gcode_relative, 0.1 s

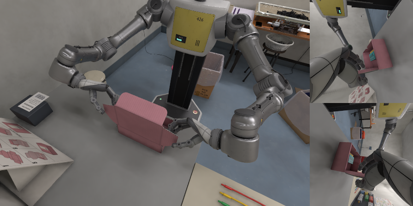R 727 -160 956, 45 66 -60, -81 59 5, 30, tips 15 28 134, 25 74 135, 6 74 135, -11 74 131. L 732 149 958, 42 -68 -60, 83 56 -5, 33, tips 14 -26 134, 25 -74 136, 6 -76 135, -12 -77 131. Base. Camera 1051 182 1484, -63 -24 -74, -42 90 6

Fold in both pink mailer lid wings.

T1 G91 G1 X-0.6 Y2.9 Z-0.6 A0.0 B0.0 C0.0 S22.0
T2 G91 G1 X-0.7 Y-3.3 Z-0.3 A0.0 B0.1 C0.2 S23.1
T2 M100 (thumb) 0.3 -1.4 0.0
T2 M100 (index) 0.0 2.9 -0.5
T2 M100 (middle) 0.0 1.6 0.0
T2 M100 (ring) 0.0 1.6 0.0
